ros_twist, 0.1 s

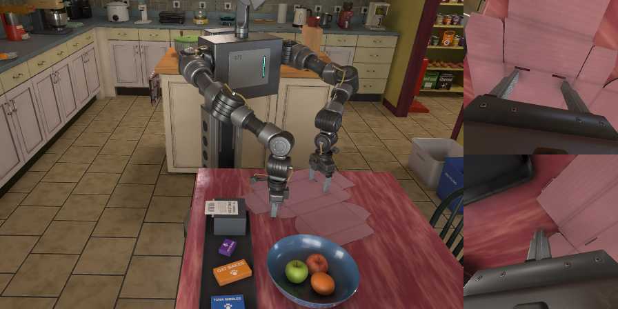R 645 -186 20, 0 0 -100, -84 54 1, 0. L 561 107 18, -1 0 -100, 100 -5 -1, 86. Base. Camera 1457 -844 832, -76 44 -48, 49 87 3

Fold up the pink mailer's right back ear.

right_twist: {linear: {x: -0.002, y: 0.021, z: -0.018}, angular: {x: 0.00, y: 0.00, z: 0.00}}
right_gripper: {position: 0.000}
left_twist: {linear: {x: -0.004, y: -0.001, z: -0.026}, angular: {x: 0.00, y: 0.00, z: 0.00}}
left_gripper: {position: 0.086}
cmd_vel: {linear: {x: 0.000, y: 0.000}, angular: {z: 0.00}}
